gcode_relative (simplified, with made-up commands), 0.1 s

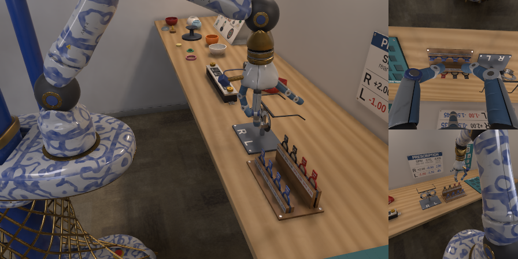R 578 -41 243, 6 1 -100, 25 97 3, 96, tips 0 -27 147, 23 14 146, -99 57 126. Camera 438 -776 680, -3 84 -55, 100 2 -2

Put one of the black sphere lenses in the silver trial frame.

G91 G1 X20.2 Y8.1 Z-8.0 A0.0 B-0.1 C-0.6 S96.0
